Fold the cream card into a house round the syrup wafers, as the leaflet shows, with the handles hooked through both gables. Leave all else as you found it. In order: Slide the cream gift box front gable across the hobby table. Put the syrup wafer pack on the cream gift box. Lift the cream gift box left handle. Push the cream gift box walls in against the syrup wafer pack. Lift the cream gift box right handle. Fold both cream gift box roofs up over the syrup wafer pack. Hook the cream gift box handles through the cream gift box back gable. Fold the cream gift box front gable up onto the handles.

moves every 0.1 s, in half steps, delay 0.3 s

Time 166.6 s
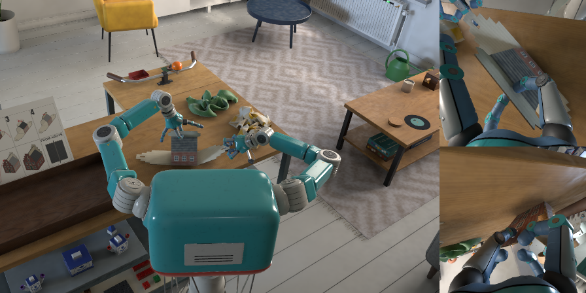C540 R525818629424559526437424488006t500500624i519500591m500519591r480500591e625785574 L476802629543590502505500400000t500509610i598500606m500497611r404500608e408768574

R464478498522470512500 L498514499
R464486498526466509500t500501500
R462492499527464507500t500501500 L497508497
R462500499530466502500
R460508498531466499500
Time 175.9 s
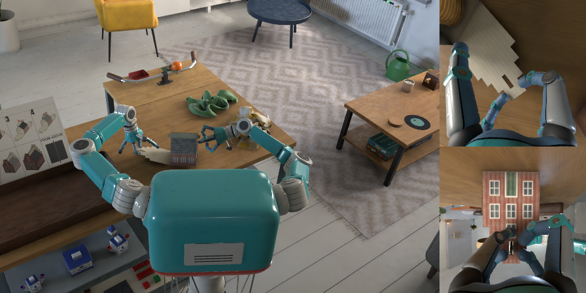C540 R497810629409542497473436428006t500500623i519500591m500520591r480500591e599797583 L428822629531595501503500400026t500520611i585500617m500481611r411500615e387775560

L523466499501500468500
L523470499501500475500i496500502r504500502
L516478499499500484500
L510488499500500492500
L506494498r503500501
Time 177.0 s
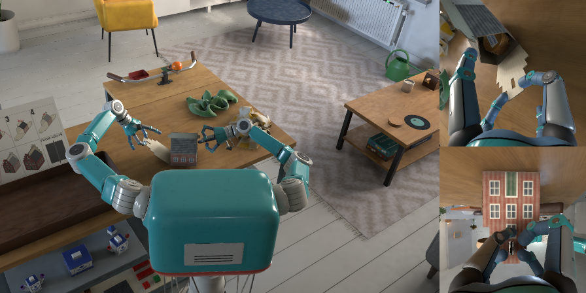C540 R497810629409542497473436428006t500500623i519500591m500520591r480500591e599797583 L435809629563578502503500400026t500520611i575500622m500481611r424500622e386778558

Rt500499501 L499500498501498498500t500503500m500497500
L496502501502492491500t500508501i507500496m500490500r493500496
L493506506501484483500t500512504i512500493m500483506r488500493
L493514506503480476500t500512505
Rt500500499 L498516507504480472500i511500492m500491504r489500492
L509514503503484474500i509500493r491500493
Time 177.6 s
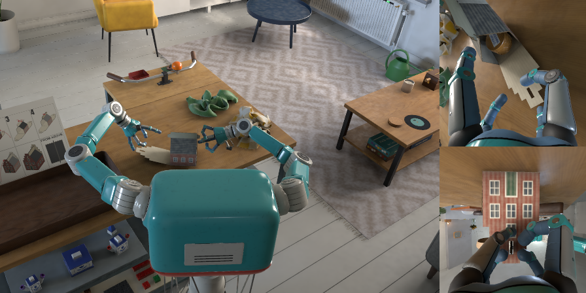C540 R497810629409542497473436428007t500500624i519500591m500520591r480500591e599797583 L435810630567574505507501400037t500526612i579500620m500475612r420500620e385779557

L527504500502492480500i508500494
L535484500503498489500r496500497
L535462500
L531444499
Rt500500501 L529436500r501500500
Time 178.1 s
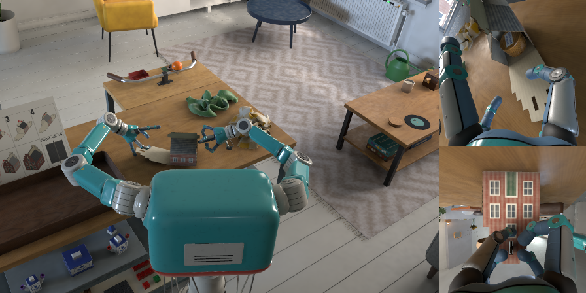C540 R497810629409542497473436428006t500500623i519500591m500520591r480500591e599797583 L439813631579558517521500402059t500536617i595500609m500464617r405500610e382788552

L532436501501500502500r502500502
L538438501499500504500e510464518
L544440499498500507500e513456521
L549446502498500509500e520460525
Rt500499500 L555452502499500511500r500500499e528466531
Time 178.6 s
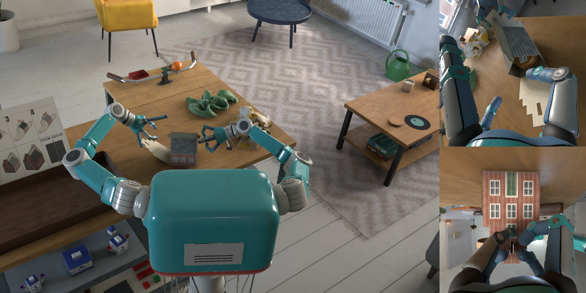C540 R497810629409542497473436428006t500501623i519500591m500520591r480500591e599797583 L447798632579559517520500402059t500536616i596500609m500464617r403500608e383782555

L561458501499500511500
L556464500499500511500r500500499
L552472501498500509500
L544480501498500507500r498500498
L538486501499500504500
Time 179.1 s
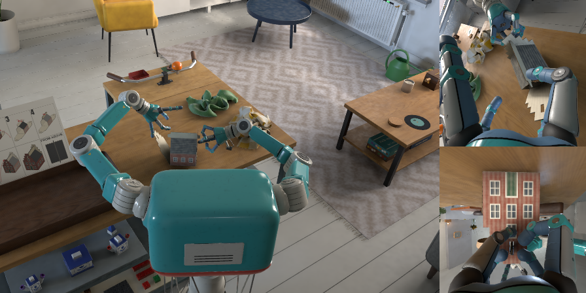C540 R497810629409542497473436428006t500500623i519500591m500520591r480500591e599797583 L462786633573566515520500402059t500536616i596500609m500464617r405500610e390772562

L531488499501500504500
L524490497r497500497
L516492497501500502500r497500496
hold
Lr496500496
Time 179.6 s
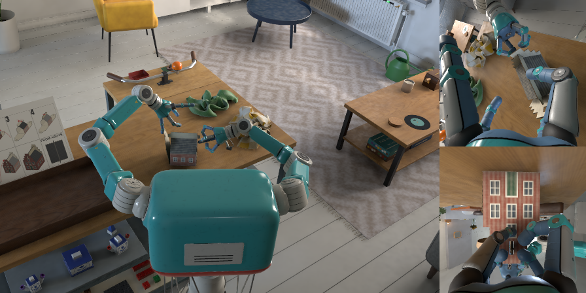C540 R497810629409542497473436428006t500500623i519500591m500520591r480500591e599797583 L472782633570570515520501402059t500536616i596500609m500464617r406500610e397767568

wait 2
L504496499r497500497
L508496498
L510496499
L512496498
L512494498r497500497
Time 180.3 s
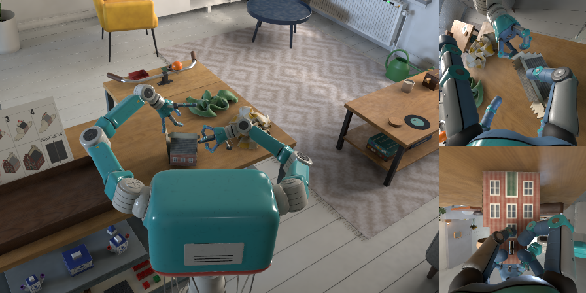C540 R497810629409542497473436428006t500500623i519500591m500520591r480500591e599797583 L474782633569571515520500402059t500536616i596500609m500464617r405500609e398766569

L512494498
L512496498r497500497
L510496499r497500497
L510496499r497500497
L512496498r497500496
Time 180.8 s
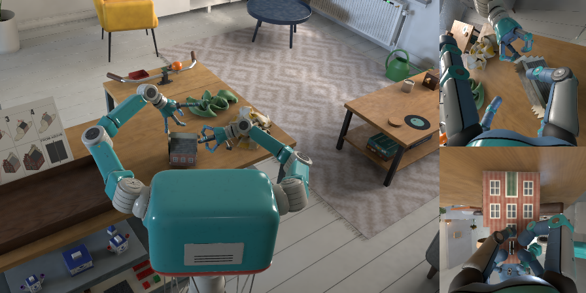C540 R497810629409542497473436428006t500500623i519500591m500520591r480500591e599797583 L477781633569571515520500402059t500536616i596500609m500464617r404500609e400766570

L512494498r498500498
L512494498
L510496497r499500498
Lr499500498
Lr500500499
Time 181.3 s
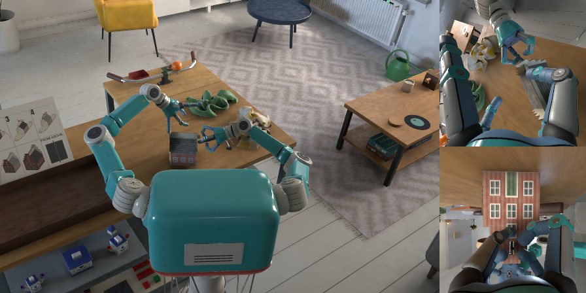C540 R497810629409542497473436428006t500500623i519500591m500520591r480500591e599797583 L480781634569571515520501402059t500536616i596500609m500464617r402500607e402765571

Rt500501500
Lr501500500
R505496496 L497494497t500507506m500492506r501500500
R516496497 L487492498t500517506m500483506r501500500
R534494500 L468488497t500520505m500477505r501500499
R551488502501500498500 L445484498499500502500t500526502m500474502
R556476500500500492500t500499500 L430480498498500509500t500519501m500479500
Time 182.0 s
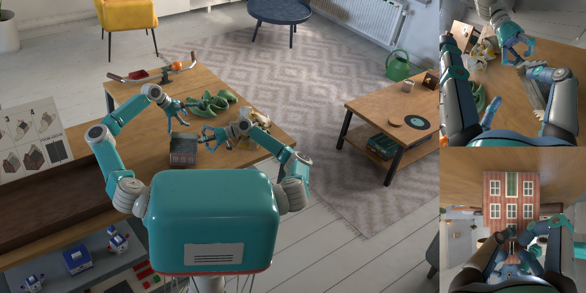C540 R498810629409542497473436428006t500500623i519500591m500520591r480500591e600797582 L480780633569571515520501402068t500541620i596500609m500459620r403500608e402765571

R554464498500500485500 L424478496500500515500
R550450500501498481500 L417476496500500521500t500506499
R544442499501498477500e524432510 L413474497499500523500
R537440497501500477500 L418474498499500523500
R533444498501500477500 L424476496501500523500
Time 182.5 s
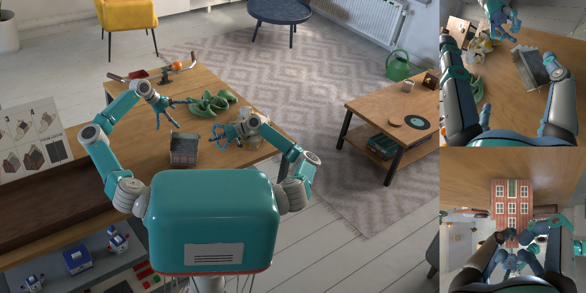C540 R512805629413549497468438428006t500500623i519500591m500520591r480500591e609790581 L463776633563576514520502402126t500570624i596500609m500428623r406500610e395760567

R527454500501500481500 L438480496499498519500
R518468499500500487500 L458486498500498513500
R512480498500500494500 L477490499500500508500
hold
hold
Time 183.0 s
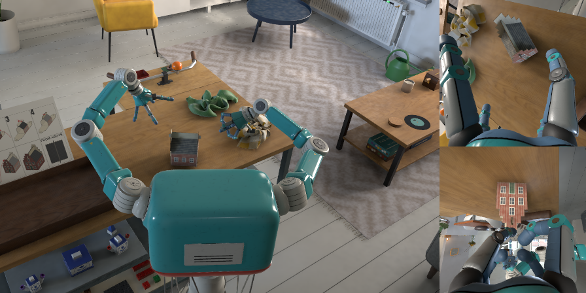C540 R521792629424564497457446428006t500500623i519500591m500520591r480500591e612777583 L444771632549586514520505402126t500573623i596500609m500427623r406500610e393754564

hold
hold
hold
hold
L499498498
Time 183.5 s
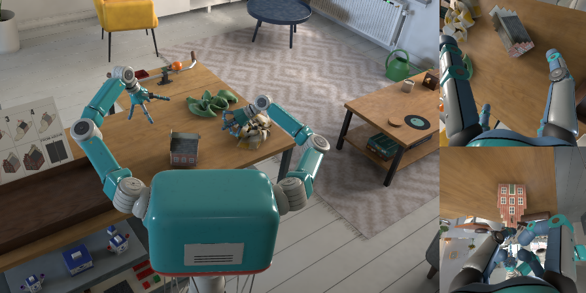C540 R522790630426567497456447428006t500500623i519500591m500520591r480500591e612774583 L441771632545588514520506402126t500573623i596500609m500427623r406500610e393753563

hold
hold
hold
hold
hold
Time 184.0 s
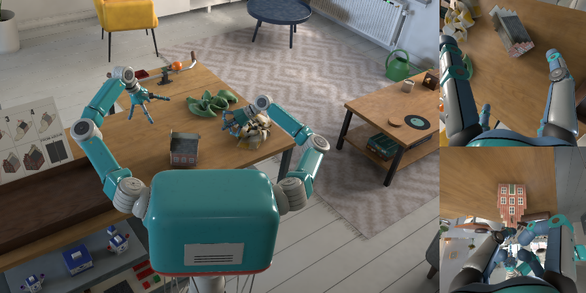C540 R522790630425567497456447428006t500500623i519500591m500520591r480500591e612774583 L441771632545588514520506402126t500573623i596500609m500427623r406500610e393753563

done
